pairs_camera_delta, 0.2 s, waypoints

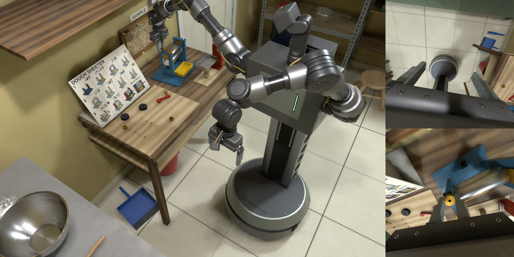R -192 -487 1836, 5 68 73, 67 -57 48, 24. L 119 93 1115, 5 68 73, -75 -46 48, 110. Base. Camera 1213, -5 -68 -73

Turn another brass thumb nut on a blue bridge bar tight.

R: position x=+1 y=+0 z=+0 rotation rx=+2.6 ry=+35.1 rz=+37.7 grip=-8 | L: position x=+0 y=+0 z=+0 | base forward=+0 left=+0 turn_left=+0.0
